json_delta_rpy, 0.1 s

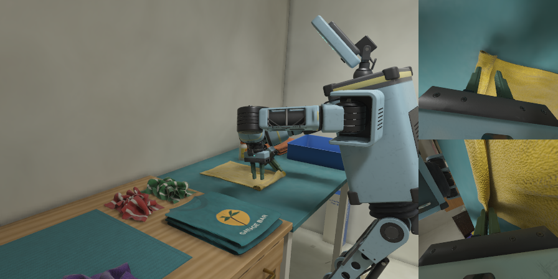R 448 -107 831, -79 0 -62, 62 -1 -79, 5. L 451 109 856, -15 1 -99, 99 1 -15, 31. Base. Camera -260 1378 1381, 60 -76 -24, -78 -63 2

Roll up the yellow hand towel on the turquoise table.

{"right": {"grip": 0.00}, "left": {"position": {"x": -3.3, "y": -0.7, "z": 0.1}, "rotation": {"roll": -0.2, "pitch": -3.4, "yaw": 0.0}, "grip": 0.30}}
